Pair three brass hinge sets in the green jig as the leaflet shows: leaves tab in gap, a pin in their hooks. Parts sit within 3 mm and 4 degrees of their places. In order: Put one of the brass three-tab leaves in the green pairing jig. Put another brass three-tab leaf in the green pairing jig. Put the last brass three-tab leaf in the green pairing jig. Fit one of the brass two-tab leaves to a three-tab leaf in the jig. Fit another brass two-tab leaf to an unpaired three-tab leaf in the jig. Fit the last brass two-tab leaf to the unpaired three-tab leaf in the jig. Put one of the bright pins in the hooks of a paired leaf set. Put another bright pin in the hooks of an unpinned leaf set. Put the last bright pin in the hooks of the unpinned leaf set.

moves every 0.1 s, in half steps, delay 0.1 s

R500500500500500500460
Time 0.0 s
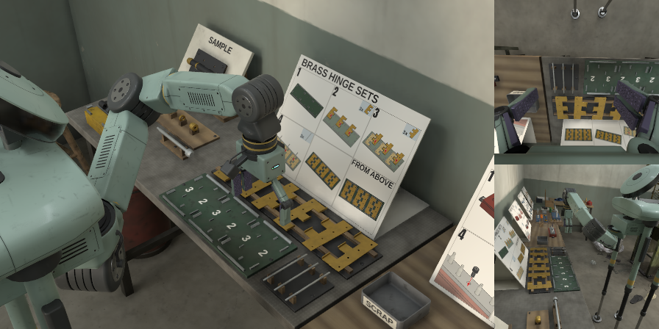C536 R502707493500600500438500578120e436675548

R509504503500484500460
R521510508500458500460
R537520512500428500460e505484490
R549530517500406500460e519498494
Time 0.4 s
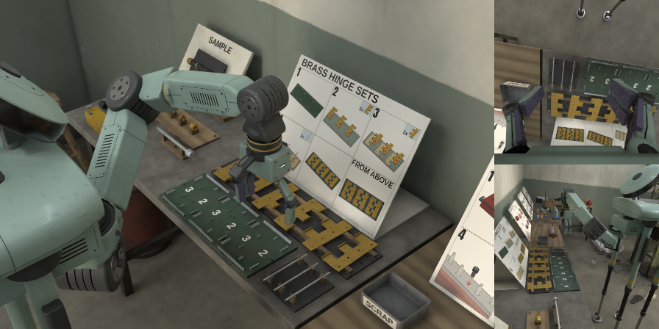C536 R506709495500600500419500559097e436673547

R556538519500392500463e531512499
R558540520500390500500e534518500
R558540518501390498500e533514498
R558542518501386498500e537522499
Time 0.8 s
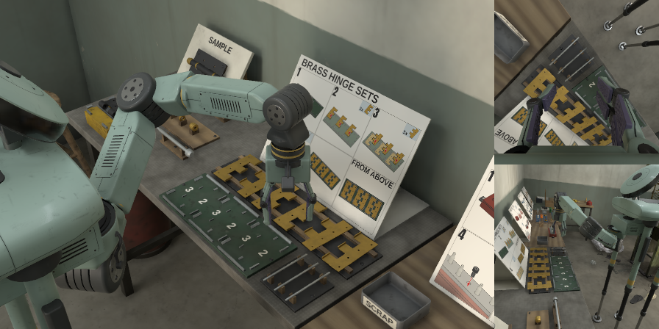C536 R517717499499600500401499486061e443675546

R556540519501388498500e534514496
R556540521499390498500e537524497
R556538519500390500500e536516493
R558540518500390500500e534510490
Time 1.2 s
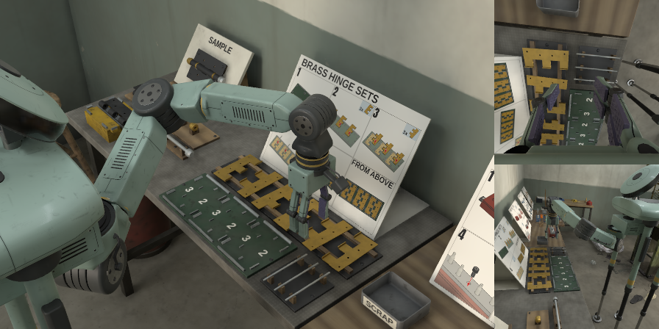C536 R529725503499600499441499419060e451680546

R558540518501388498500e537516491
R556540519501388498500e535518492
R556540519502390499500e533508486
R554536519502396499500e535512485
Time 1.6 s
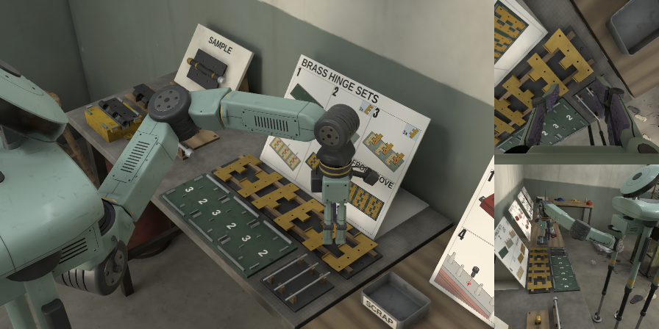C536 R541733507499600500516500401060e459682543

R546534515501410498500e533526492
R535534512499430498500e524526497
R521534506499458498500e515518500
R509532502499482498500
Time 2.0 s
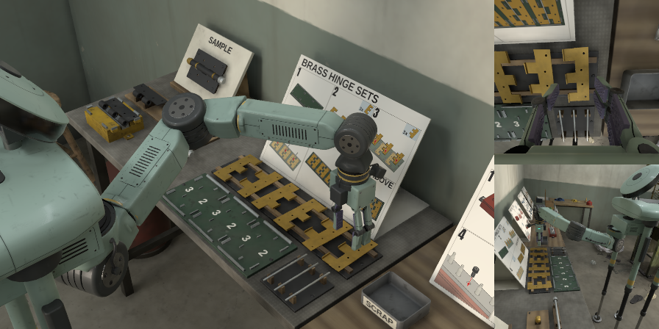C536 R548740509499600500562500422060e464686542

R502528499
R500520500
R500514500
R500510500
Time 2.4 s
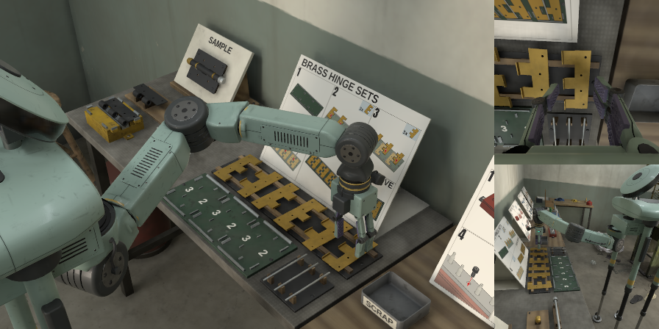C536 R548745509500600500563500423060e464688543

R500506500
hold
hold
R500502500
R498516501
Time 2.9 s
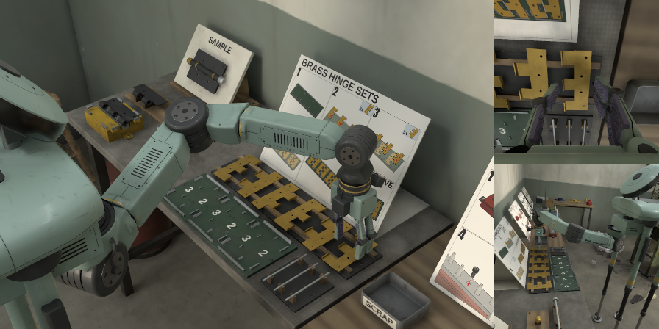C536 R548746509500600500563500423060e464689543

R498528501
R500528500
R500518500
hold
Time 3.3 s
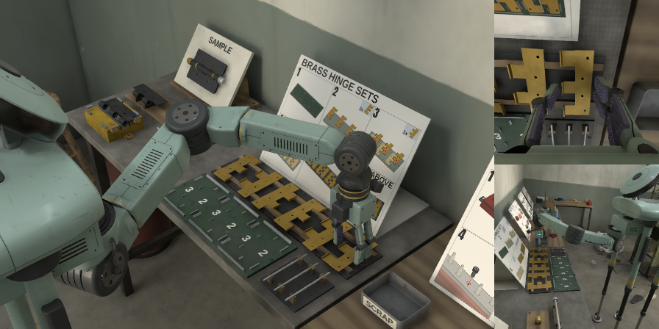C536 R548751509500600500563500423060e464691543

hold
hold
R499500498502500499483
hold
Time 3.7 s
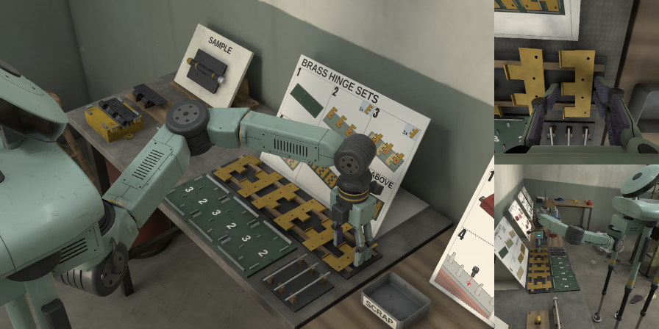C536 R548751509500600500563500423059e464691543

R500500500
hold
hold
hold
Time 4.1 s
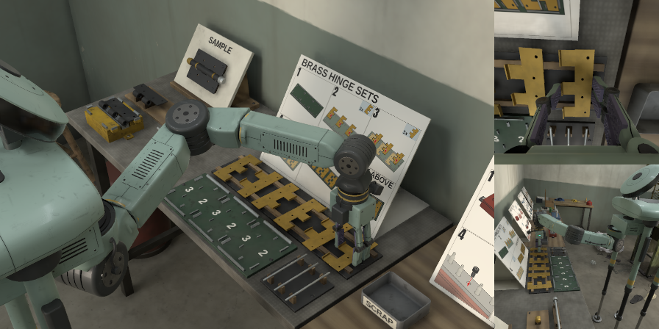C536 R548751509500600500563500423051e464691543

R500492500
R500474500
R492460502500514500500
R476458505500540500500
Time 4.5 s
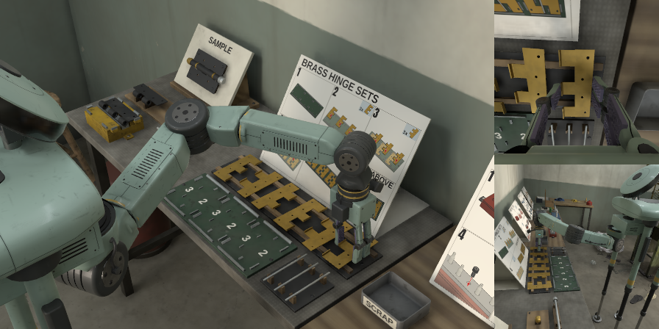C536 R548747509500600500561500421051e464689543

R457470511501570502500
R442484515501592502500
R432496518499606502500
R430500519498612501500
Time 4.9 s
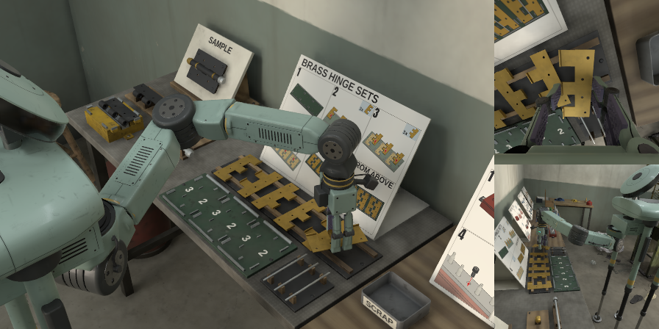C536 R537743512500600501506501400051e454690548

R430500519500614500500
R432500518501614502500
R432500518501612502500e449534524
R434500516501610502500e441512518
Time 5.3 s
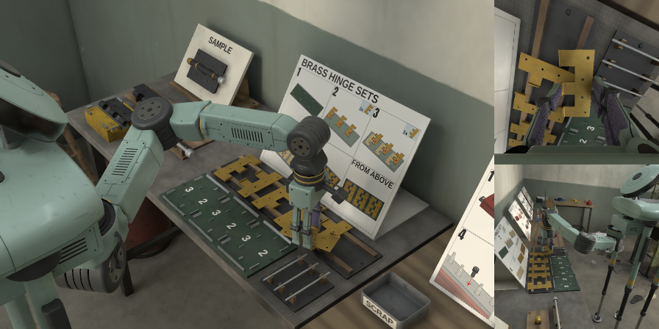C536 R523743516501600500431501427051e442696554

R432500516501612502500e434504516
R430498519501614502500e431498512
R430500519499614502500e428502511
R432500518499612502500e431506508
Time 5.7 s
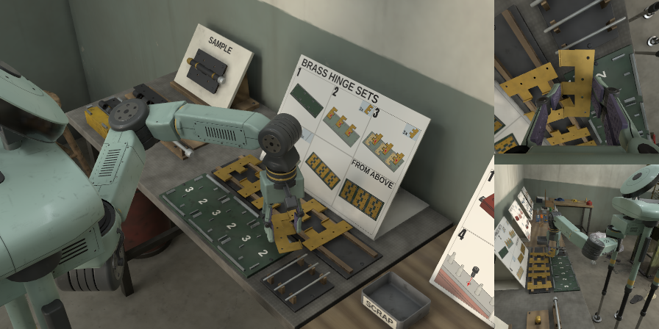C536 R509743519501600500400501499051e427696557

R434500516501608502500e430496502
R436500517500606500500e431500500
R446502514500590500500e438492496
R457508511501572502500e451498498
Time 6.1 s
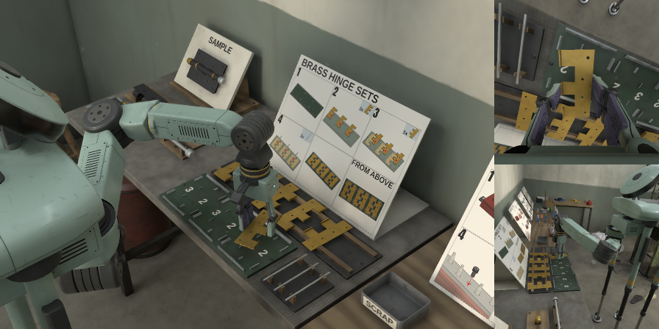C536 R496743523501600500425501566051e413696557

R473518506501546502500e475508499
R489526503e489518503
R496528501e497518503
R500522500500500500500e501512502
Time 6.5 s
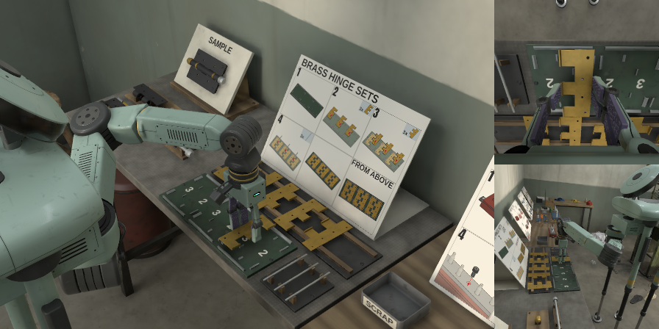C536 R492747523500600500439500580051e409699558

R500516500e500506500
hold
hold
hold
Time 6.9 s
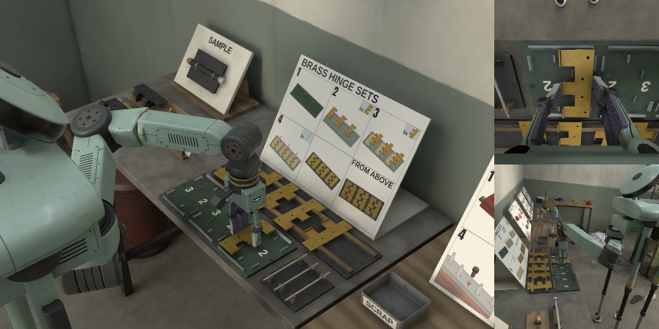C536 R492750523500600500440500580051e409700558

R502502499
R502508501
R502512501
R500510500
R500506500
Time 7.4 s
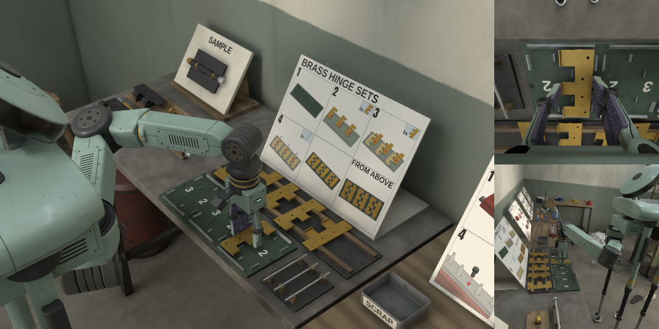C536 R493751524500600500440500580051e409701558

hold
R500500500
hold
R499500498500500500510
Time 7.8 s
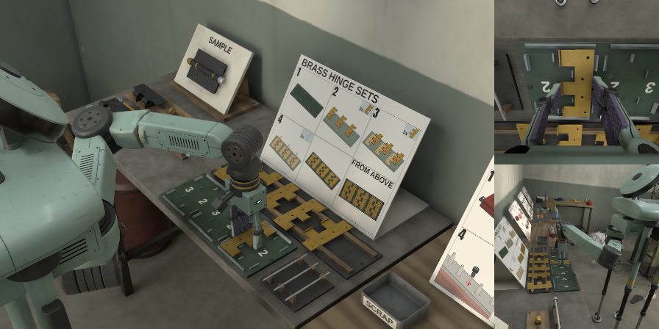C536 R493752524500600500439500580051e409701558

R500500500500500500509
hold
hold
hold
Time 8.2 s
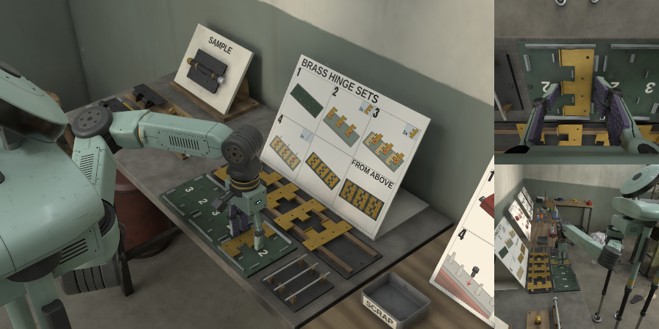C536 R493752524500600500439500580060e409701558

hold
R500482500
R502466501
R523454514
R548458529
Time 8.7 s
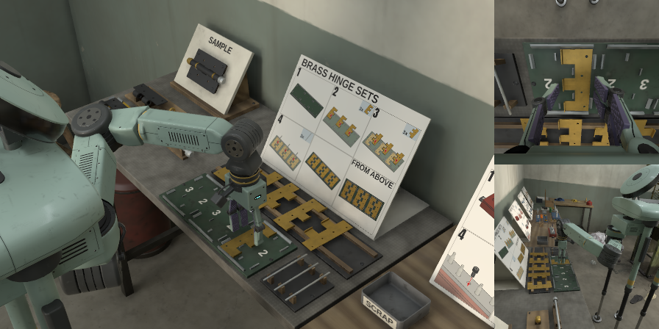C536 R494746525500600500440500580060e411698558

R574472545500502500500
R589490553
R597500559500502500500
R596502557502502499500
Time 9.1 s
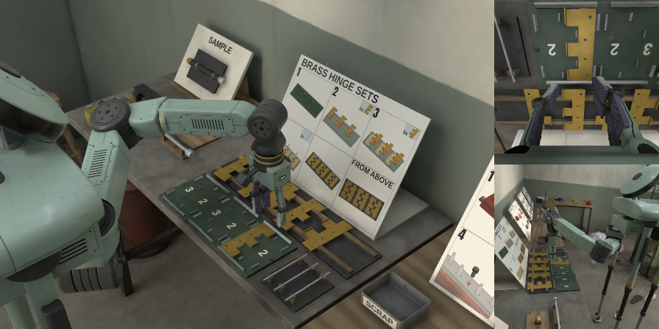C536 R511742535500600499440501580060e425697557

R576504546502502499500
R554504534
R527512519
R510518505
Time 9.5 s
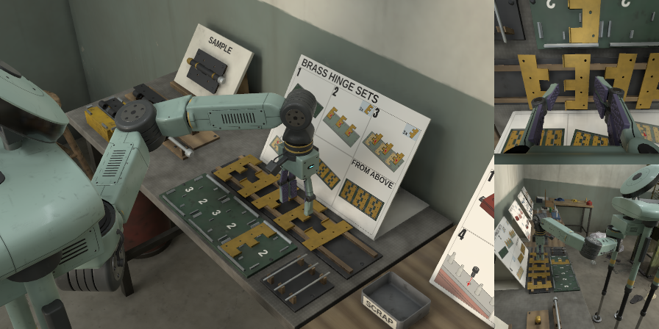C536 R523743542499600499441500581060e435697556

R502520499
R500514500
hold
hold
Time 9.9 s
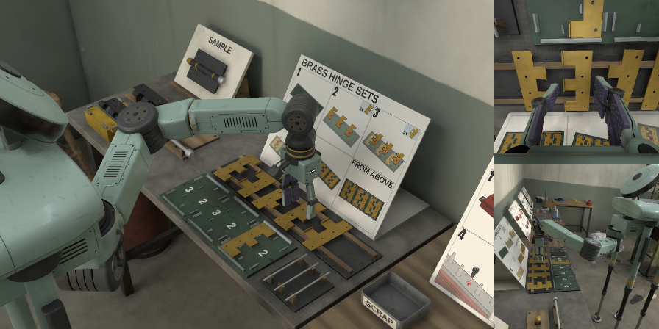C536 R523746542500600500441500581060e435699557

hold
R500512500
R500524500
R500524500
R500516500
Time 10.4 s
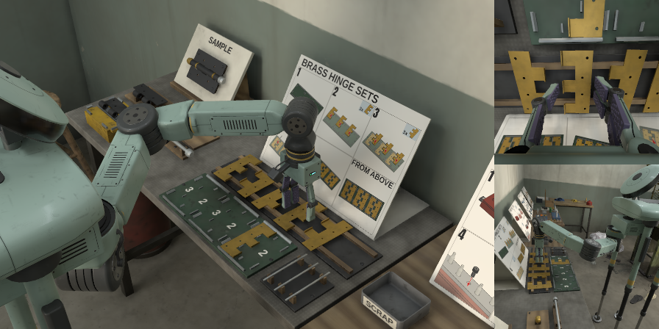C536 R523749542500600500441500581060e435700557

hold
hold
R500500500
hold
R500500500500500500483
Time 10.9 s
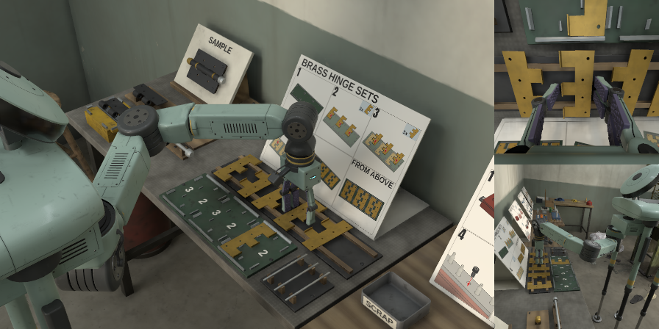C536 R523751542500600500441500581060e435701557

hold
hold
hold
hold
